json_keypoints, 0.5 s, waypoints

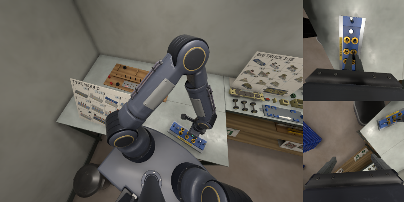R 332 -431 1157, 1 0 -100, 29 96 0, 110. L 307 -62 863, 0 0 -100, 100 1 0, 8. Base. Head 35 61. Camera 26 35 1577, 39 27 -88, 57 -82 0
{"right": {"points": [330.9, -431.3, 1277.1, 312.5, -493.5, 1157.1, 350.8, -369.3, 1157.2]}, "left": {"points": [306.9, -62.6, 982.9, 320.3, -61.9, 862.8, 292.7, -62.2, 862.9]}, "base": [0.0, 0.0, 0.000], "head": [0.603, 1.073]}

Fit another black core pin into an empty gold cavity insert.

{"right": {"points": [330.5, -431.1, 1277.3, 312.1, -493.4, 1157.3, 350.3, -369.1, 1157.3]}, "left": {"points": [306.6, -61.3, 972.9, 316.3, -61.3, 852.8, 296.3, -61.6, 852.9]}, "base": [0.2, 0.3, 0.000], "head": [0.601, 1.071]}
